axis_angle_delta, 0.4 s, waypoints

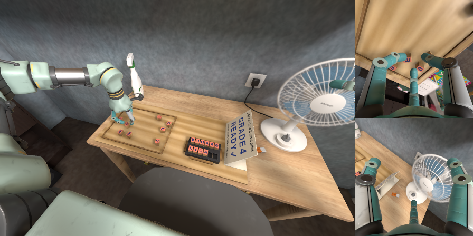R 448 -313 389, 84 36 -41, 33 -93 -14, 142, tips 0 -82 147, 71 41 147, -71 41 147. L 441 378 78, 0 -1 -100, -39 -92 1, 37, tips 0 27 147, 23 -13 147, -23 -13 147. Base. Head 16 47. Camera 101 23 548, 66 19 -73, 28 -96 0

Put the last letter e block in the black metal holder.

right position: 0.0 0.0 0.0; rotation: 0.83 0.46 -0.30 0.1
left position: 0.0 3.4 -1.3; rotation: 0.13 0.06 0.99 3.5; index: 0.0 0.0 0.0; middle: 0.0 0.0 0.0
base: 0.0 0.0 0.0
